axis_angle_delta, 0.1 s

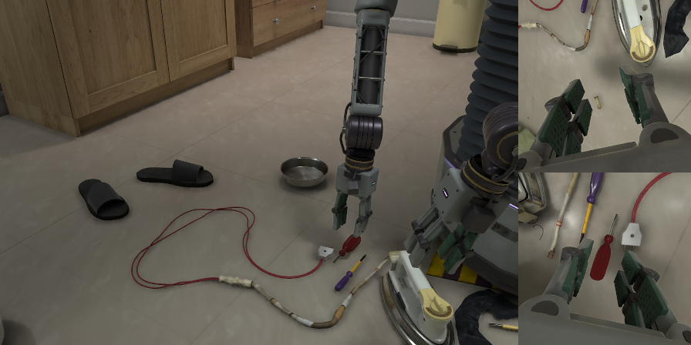R 453 -234 87, 12 5 -99, 43 -90 0, 42. L 554 85 261, 19 -25 -95, -87 41 -28, 50. Camera 1084 489 756, -41 -77 -49, -88 48 -2

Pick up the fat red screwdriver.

right position: -1.1 -0.4 -2.7; rotation: -0.40 0.74 -0.54 1.8
left gripper: 4.9
